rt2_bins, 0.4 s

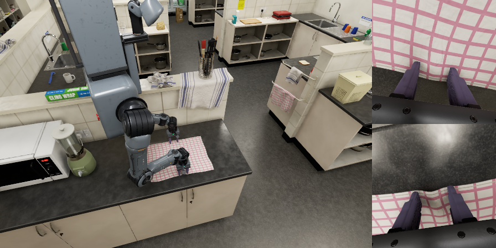R 293 -105 914, 0 1 -100, -98 21 0, 47. L 360 199 914, 0 0 -100, -98 21 0, 49. Base. Camera -55 -835 2139, 33 65 -68, 89 -46 0

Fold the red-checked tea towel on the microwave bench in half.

0 127 126 128 127 128 128 155 127 126 128 128 128 128 150 128 128 128
